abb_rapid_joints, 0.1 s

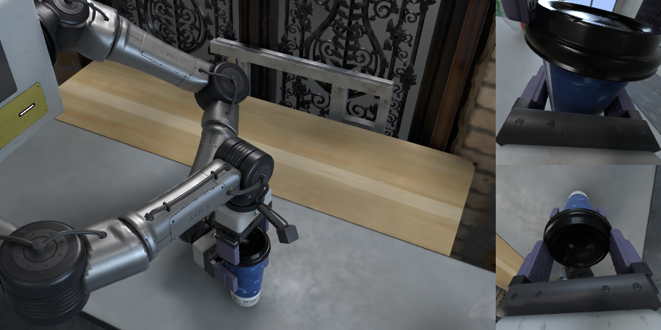R joints 84 4 -92 79 84 -87 83, 529 73 172, 0 0 -100, -15 -99 0, 81. L joints 52 35 -98 106 130 63 110, 535 71 90, 95 -32 1, -32 -95 0, 71. Torso joints 303. Base. Camera 824 -482 919, -34 66 -67, 89 45 -1
T_ROB_R: MoveAbsJ [83.6,4.3,-91.8,78.7,84.3,-86.6,83.1], vmax, fine, tool0;
T_ROB_R: g_MoveTo 80.6;
T_ROB_L: MoveAbsJ [51.5,34.6,-97.5,105.7,130.2,62.6,109.8], vmax, fine, tool0;
T_ROB_L: g_MoveTo 71.4;
Set_torso [303.0];
Set_base [0.0,0.0,0.0];

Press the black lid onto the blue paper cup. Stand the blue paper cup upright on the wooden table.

T_ROB_R: MoveAbsJ [82.9,4.3,-92.3,78.6,83.7,-86.1,83.1], vmax, fine, tool0;
T_ROB_R: g_MoveTo 76.8;
T_ROB_L: MoveAbsJ [51.5,34.6,-97.5,105.8,130.2,62.7,109.6], vmax, fine, tool0;
T_ROB_L: g_MoveTo 68.0;
Set_base [0.0,-0.1,0.0];
